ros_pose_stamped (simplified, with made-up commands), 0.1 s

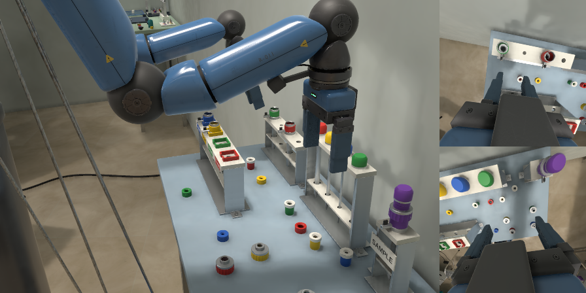R 519 -276 248, 0 0 -100, 0 -100 0, 94. L 548 191 184, 29 -1 -96, 0 -100 1, 42. Base. Camera 191 -887 584, 20 88 -43, 97 -24 -4
right_pose: {position: {x: 0.5189, y: -0.2762, z: 0.2476}, orientation: {x: 1.000, y: 0.000, z: 0.000, w: 0.000}}
right_gripper: {position: 0.0940}
left_pose: {position: {x: 0.5484, y: 0.1915, z: 0.1843}, orientation: {x: 0.989, y: -0.001, z: 0.148, w: 0.004}}
left_gripper: {position: 0.0417}
base: {forward: 0.0000, left: 0.0000, turn_left: 0.000}

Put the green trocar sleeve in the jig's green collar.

right_pose: {position: {x: 0.5188, y: -0.2762, z: 0.2476}, orientation: {x: 1.000, y: 0.000, z: 0.000, w: 0.000}}
left_pose: {position: {x: 0.5912, y: 0.2123, z: 0.1830}, orientation: {x: 0.989, y: -0.001, z: 0.150, w: 0.002}}
base: {forward: 0.0001, left: 0.0001, turn_left: 0.000}
